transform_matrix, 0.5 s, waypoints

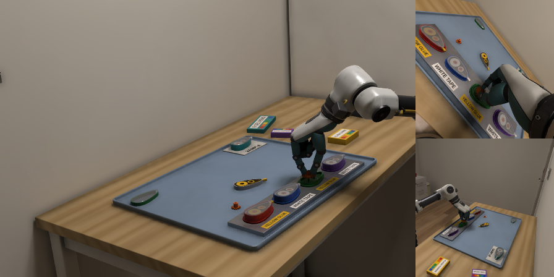R 388 -347 51, 0 1 -100, 64 -77 -1, 0, tips 16 36 124, 16 57 126, 6 43 68, -10 41 61, -21 40 55. Base. Camera 1170 617 546, -45 -84 -31, -86 50 -8
matrix: 0.770 0.638 -0.003 0.388 0.638 -0.770 0.006 -0.347 0.001 -0.006 -1.000 0.051; gripper: 0.000; thumb: 0.016 0.036 0.124; index: 0.016 0.057 0.126; middle: 0.006 0.043 0.068; ring: -0.010 0.041 0.061; little: -0.021 0.040 0.055
base: 0.000 0.000 0.000

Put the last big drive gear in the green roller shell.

matrix: 0.770 0.638 -0.002 0.388 0.638 -0.770 0.005 -0.347 0.002 -0.006 -1.000 0.041; thumb: 0.016 0.040 0.123; index: 0.017 0.052 0.124
